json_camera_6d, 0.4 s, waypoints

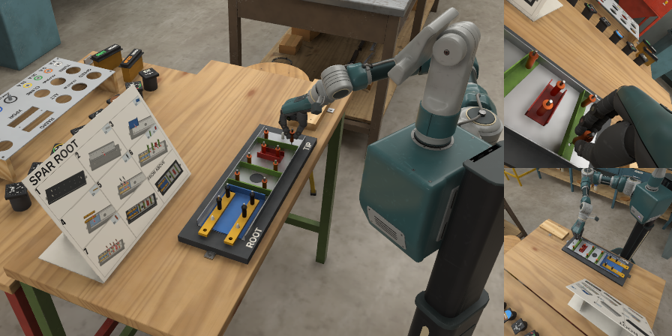R 117 -100 1580, -3 75 66, -91 -28 29, 4, tips 16 35 125, 24 53 126, 7 55 126, -10 40 61, -21 40 55. Base. Camera 1013, 0 -77 -64
{"arm": {"position": [0.117, -0.100, 1.580], "rotation": [-0.406, 0.594, -0.694, -0.914, -0.285, 0.290], "gripper": 0.004, "thumb": [0.016, 0.035, 0.125], "index": [0.024, 0.053, 0.126], "middle": [0.007, 0.055, 0.126], "ring": [-0.010, 0.040, 0.061], "little": [-0.021, 0.040, 0.055]}, "base": [0.000, 0.000, 0.000]}

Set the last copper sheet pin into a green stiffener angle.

{"arm": {"position": [0.117, -0.097, 1.582], "rotation": [-0.406, 0.599, -0.690, -0.914, -0.287, 0.288], "gripper": 0.000, "thumb": [0.016, 0.041, 0.123], "index": [0.023, 0.052, 0.125], "middle": [0.007, 0.051, 0.124], "ring": [-0.010, 0.040, 0.062], "little": [-0.021, 0.040, 0.055]}, "base": [0.000, 0.000, 0.000]}
